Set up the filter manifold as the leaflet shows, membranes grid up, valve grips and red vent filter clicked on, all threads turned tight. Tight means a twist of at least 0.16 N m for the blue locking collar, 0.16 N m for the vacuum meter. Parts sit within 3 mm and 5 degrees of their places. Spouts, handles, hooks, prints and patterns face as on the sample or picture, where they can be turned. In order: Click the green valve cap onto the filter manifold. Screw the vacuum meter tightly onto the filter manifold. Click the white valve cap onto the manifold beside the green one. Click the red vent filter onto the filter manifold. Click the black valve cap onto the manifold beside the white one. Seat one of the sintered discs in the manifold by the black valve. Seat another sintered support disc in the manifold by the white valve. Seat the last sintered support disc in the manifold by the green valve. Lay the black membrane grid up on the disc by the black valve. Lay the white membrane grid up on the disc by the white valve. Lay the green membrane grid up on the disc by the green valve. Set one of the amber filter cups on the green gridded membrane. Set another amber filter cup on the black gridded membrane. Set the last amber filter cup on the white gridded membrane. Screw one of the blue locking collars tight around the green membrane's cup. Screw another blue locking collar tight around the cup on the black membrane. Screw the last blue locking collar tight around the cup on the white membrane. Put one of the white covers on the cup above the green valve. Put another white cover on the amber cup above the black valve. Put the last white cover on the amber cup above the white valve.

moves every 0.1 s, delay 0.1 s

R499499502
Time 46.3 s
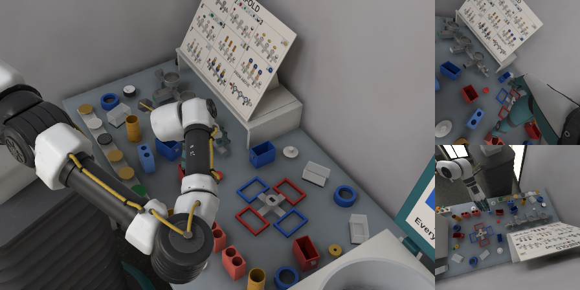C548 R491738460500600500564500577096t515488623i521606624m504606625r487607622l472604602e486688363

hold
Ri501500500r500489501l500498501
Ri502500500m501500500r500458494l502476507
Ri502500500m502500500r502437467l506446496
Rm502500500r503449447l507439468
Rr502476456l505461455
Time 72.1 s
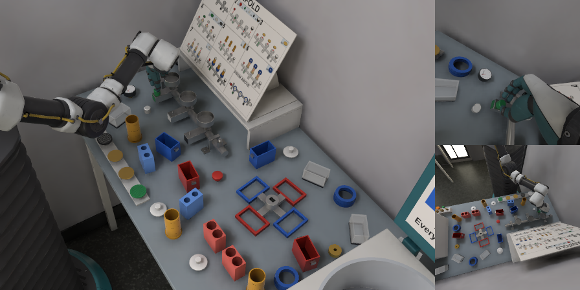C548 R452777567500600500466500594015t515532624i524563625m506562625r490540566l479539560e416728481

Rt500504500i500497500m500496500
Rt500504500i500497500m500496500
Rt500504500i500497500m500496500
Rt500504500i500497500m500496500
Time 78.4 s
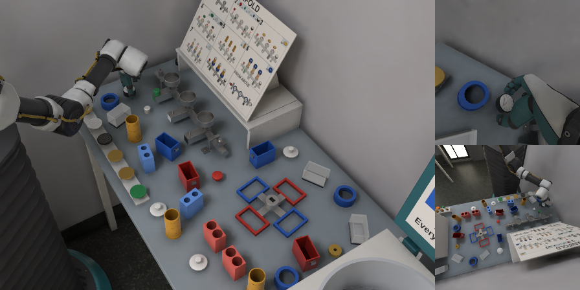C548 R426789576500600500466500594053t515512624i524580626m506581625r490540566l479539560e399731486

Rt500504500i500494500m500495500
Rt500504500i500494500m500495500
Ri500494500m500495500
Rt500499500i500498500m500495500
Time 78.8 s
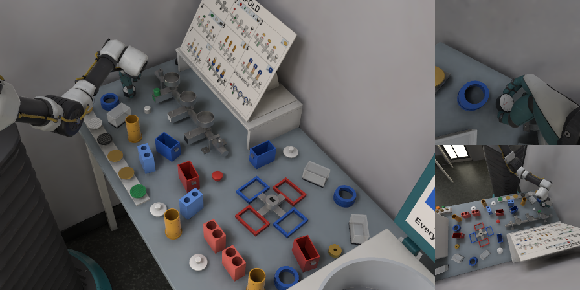C548 R426789576500600500466500594040t515518624i524573626m506574625r490540566l479539560e399731486

Rt500502500i499498500m500499500
Rt500508499i499496499m500499499r500500499l500500499
Rt501514498i499494499m500498499r500500497l501500497
Rm500496499
R499496499t501513498i499492499m500494499r500500497l501501497
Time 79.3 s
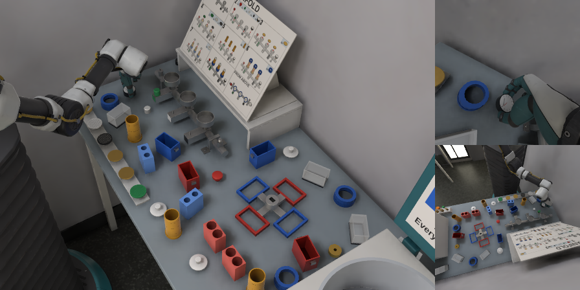C548 R426789576500600500466500594038t515519624i524571626m506573625r490540565l479539559e399731486

R499491499i499492498r500500497l501500497
R499483499l500500498
R501474499r500500497l500500498
R505464494
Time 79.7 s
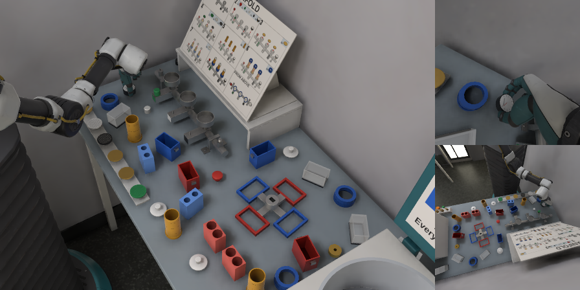C548 R426786576500600500466500594037t515519624i524571626m506572625r491540561l479539555e399732485

R512457489r499500497l500501498
R521459481
R528467474
R534476468r500501499l500501498
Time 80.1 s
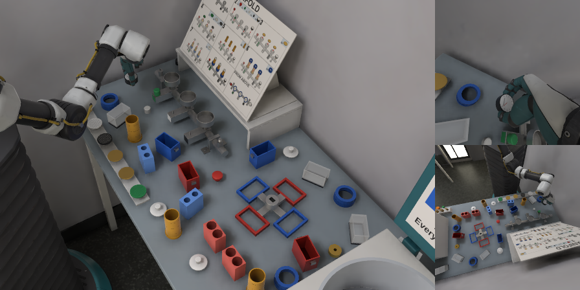C548 R432771572500600501466500594037t515519624i524571626m506572625r490540558l479540553e403733482

R538483466
R540490465
R539492466r500502499l500501499
R538493465
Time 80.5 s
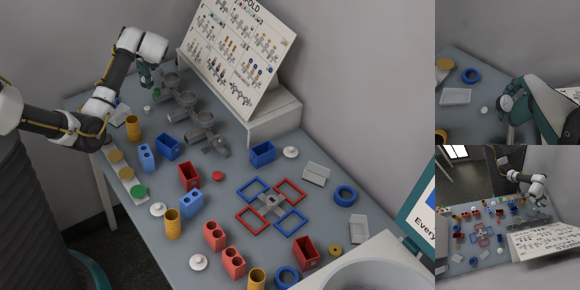C548 R448764558500600500466500594037t515519624i524571626m506572625r490541557l478541551e417733471

R539493465
R539493465
R539493465
R540493464
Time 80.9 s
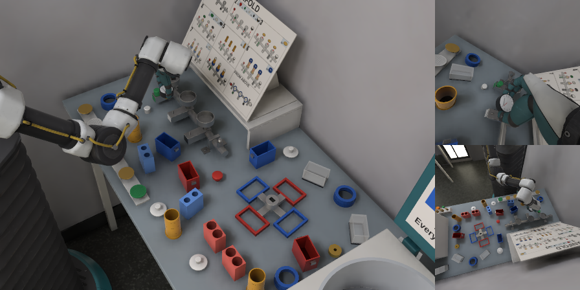C548 R464762544500600500466500594037t515519624i524571626m506572625r490542556l478542550e431730458

R540493464
R539493465
R539494465
R540495464
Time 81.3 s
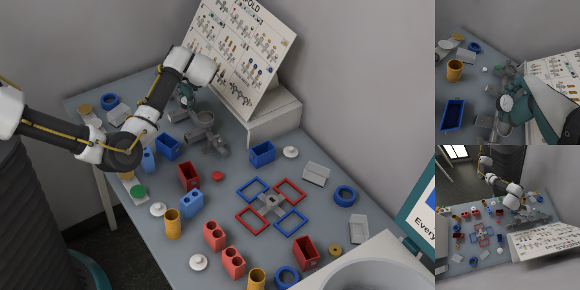C548 R481760529500600500466500594037t515519624i524571626m506572625r490542556l478542550e443721445

R538497465
R536504468
R531512472
R519517482
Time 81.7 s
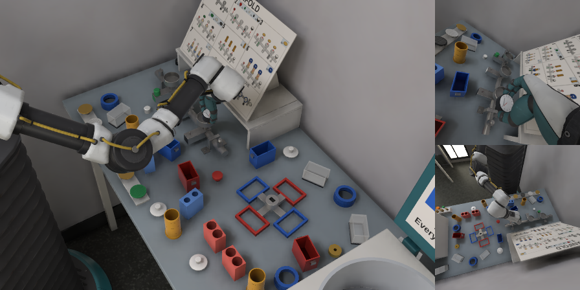C548 R498760514500600500466500594037t515519624i524571626m506572625r490542556l478542550e450712439

R508517492
R501513498
R499506499
R498501499
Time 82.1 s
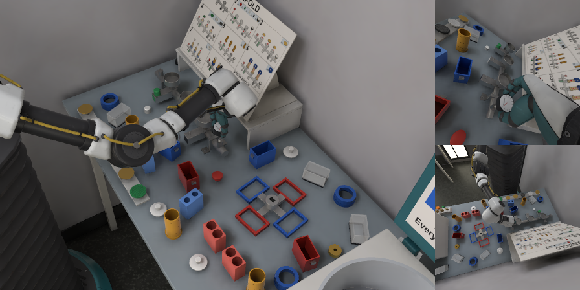C548 R504767510500600500466500594037t515519624i524571626m506572625r490542556l478542550e450712442

R498500499
hold
hold
hold
